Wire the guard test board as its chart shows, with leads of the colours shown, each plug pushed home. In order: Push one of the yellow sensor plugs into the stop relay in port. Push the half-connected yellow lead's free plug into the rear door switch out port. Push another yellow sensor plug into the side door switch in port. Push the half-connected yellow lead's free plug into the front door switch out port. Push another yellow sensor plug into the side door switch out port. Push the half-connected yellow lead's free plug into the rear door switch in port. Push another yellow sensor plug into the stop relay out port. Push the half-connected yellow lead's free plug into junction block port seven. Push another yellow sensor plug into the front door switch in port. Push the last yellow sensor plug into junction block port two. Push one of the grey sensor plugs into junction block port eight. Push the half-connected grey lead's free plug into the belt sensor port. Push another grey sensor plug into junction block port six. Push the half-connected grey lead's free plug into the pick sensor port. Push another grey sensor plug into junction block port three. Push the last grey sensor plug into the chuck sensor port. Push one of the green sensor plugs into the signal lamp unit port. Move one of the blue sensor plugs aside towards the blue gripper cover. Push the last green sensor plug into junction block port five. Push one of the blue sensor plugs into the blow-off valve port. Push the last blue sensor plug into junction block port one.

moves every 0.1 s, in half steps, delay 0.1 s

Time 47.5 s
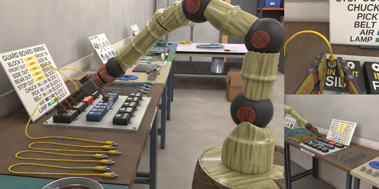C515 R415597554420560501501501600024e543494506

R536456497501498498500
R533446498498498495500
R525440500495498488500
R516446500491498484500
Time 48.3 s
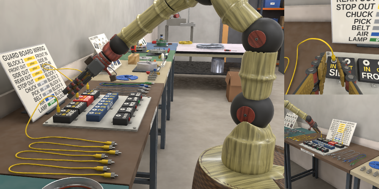C515 R424579554429570495499507600024e549480504

R520462481489496474500
R527472472488496468500
R532482463487498465500
R536496456486498463500
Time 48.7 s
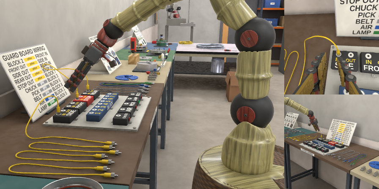C515 R427573551443581488499514599024e547476504

R537504454487498461500
R534510455487498461500
R532514454487498461500
R532516454487496461500
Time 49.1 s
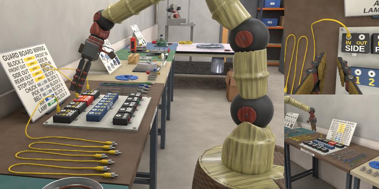C515 R434573542466592480503523597024e543476504

R533514452489496462500
R533516452490498460500
R533516452490498460500
R533518452490498460500
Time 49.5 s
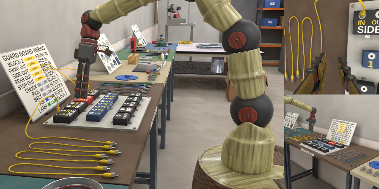C515 R440577533491596472508528596024e535479505

R533520452492498461500
R533518452493498459500
R533520452493498459500
R530526455493496459500
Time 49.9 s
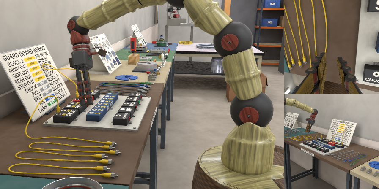C515 R447581524518593467516531594024e526484505

R527532455493496459500
R521540457494496460500
R518546460495498463500
R512550466497498473500
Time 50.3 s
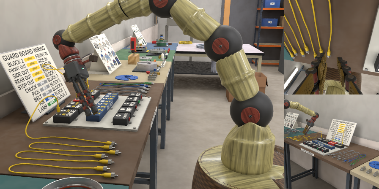C515 R452588515544582464522529593024e514492506

R506546476499500486500
R504526489
R505508496500500500500
hold
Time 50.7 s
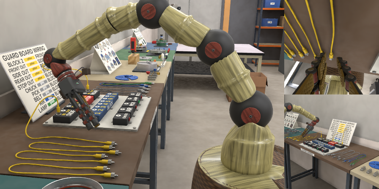C515 R453597510554575463525527593024e506499505

hold
hold
hold
R512500495500502500500
R526504489
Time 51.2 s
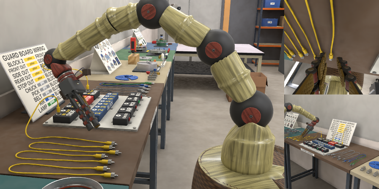C515 R453597510554576463525527593024e506499505

R541508484499504502500
R550510480499506502500
R551516478500508500500
R545524477500508500500
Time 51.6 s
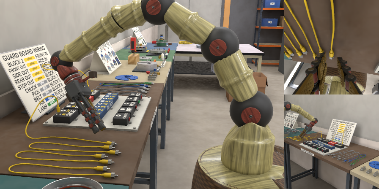C515 R460599507553576461527528592024e511495504

R528528481500506500500
R514526487500504500500
R502520492
R499516493
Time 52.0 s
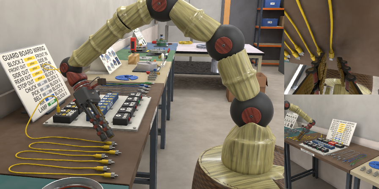C515 R466605503551576459531528591024e514494504

R500512496
R502510496
hold
R504502497500500500476
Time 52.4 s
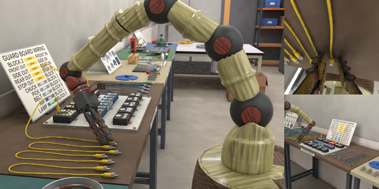C515 R466608503551575459532528591024e512495504

hold
hold
hold
R502502496499500502500
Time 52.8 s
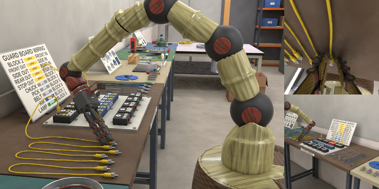C515 R466608503552575459532528591020e512496504

hold
hold
hold
hold
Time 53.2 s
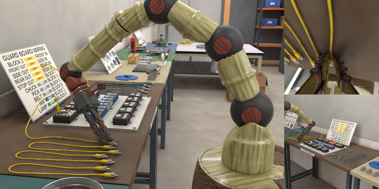C515 R466609502551575459531528591013e512496504

hold
R500478504503500504500
R500450509503502506500
R498416517506502519500
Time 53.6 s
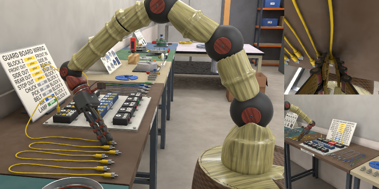C515 R465606503550576459531528591012e513495504

R495396525507502529500
R487388536510504535500
R481394547511504538500
R473408562511504538500
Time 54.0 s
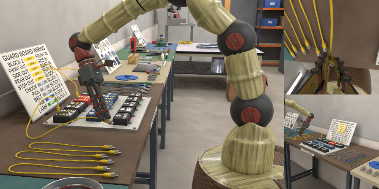C515 R463586509532587463528529592012e528483501

R467420573511502538500
R460432581512502536500
R457446586514504537500
R455458590515504540500
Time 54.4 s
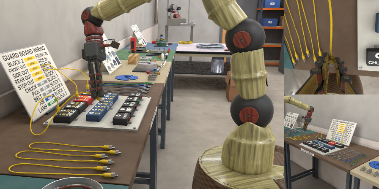C515 R455571525507595469521529593012e540475501

R455466594515504540500
R454474596517504539500
R451482597517504539500
R451488597517502539500
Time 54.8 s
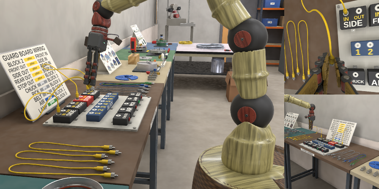C515 R446565544480596479517524596012e545474503

R451492597517504539500
R451496597517504539500
R451498597519504540500
R451504597520504538500
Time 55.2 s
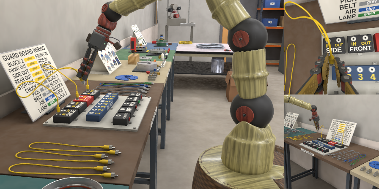C515 R435564565455589490513518598012e546475508

R451510597520506538500
R455522587518506537500
R460536576516506534500
R470546559514506528500
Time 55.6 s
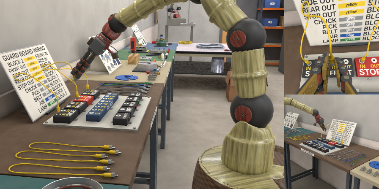C515 R425568584434575501512509599012e544480515

R480552541513504526500
R488560526514504521500
R494564515511504517500
R499564506506502510500
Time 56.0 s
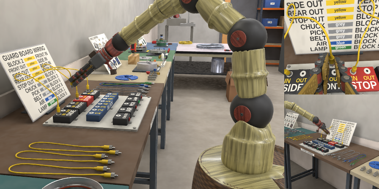C515 R421579592423563509514502599012e542487520

R502558501502502505500
R502536496e488520509
Re491508504
R502496496
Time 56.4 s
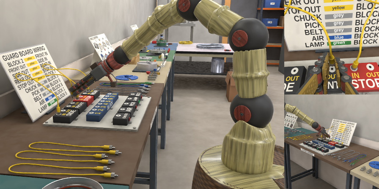C515 R420589593421560511515501599012e540494522

hold
hold
hold
R501508498502498501500
R501520498
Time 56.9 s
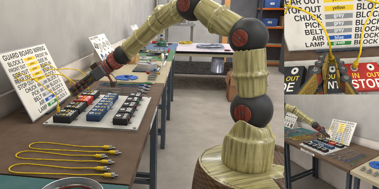C515 R420589593421561511515501599012e540494522

R503524499502500501500
R503516499
R504508497
R504506497
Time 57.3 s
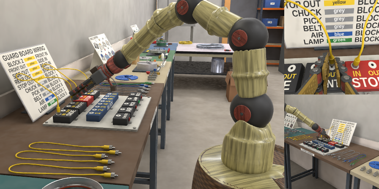C515 R420594593421560511515500599012e539496523

R504508497
R504508497
hold
hold
